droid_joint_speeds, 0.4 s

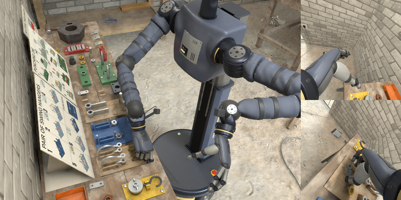R joints 56 -1 -78 75 57 -54 -20, 480 197 4, 16 -1 -99, 4 100 0, 18, tips 17 24 106, 17 70 108, 6 44 74, -10 40 66, -21 39 59. L joints 70 105 -75 136 35 -69 156, 448 483 247, 78 -13 -61, -4 -99 15, 96, tips 15 12 123, 21 -106 124, 4 -106 125, -13 -107 122, -28 -104 102. Torso joints 738. Base. Camera 864 797 1025, -41 -60 -69, -84 54 3

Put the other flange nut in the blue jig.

[-0.01, 0.00, -0.01, -0.01, -0.01, 0.01, 0.00, 0.86, 0.003, 0.013, 0.000, 0.002, -0.012, 0.002, 0.000, 0.000, 0.000, 0.000, 0.000, 0.000, 0.000, 0.000, 0.000, 0.00, 0.00, 0.00, 0.00, 0.00, 0.00, 0.00, 0.00, 0.000, 0.000, 0.000, 0.000, 0.000, 0.000, 0.000, 0.000, 0.000, 0.000, 0.000, 0.000, 0.000, 0.000, 0.000, 0.000, 0.000, 0.000, 0.000]
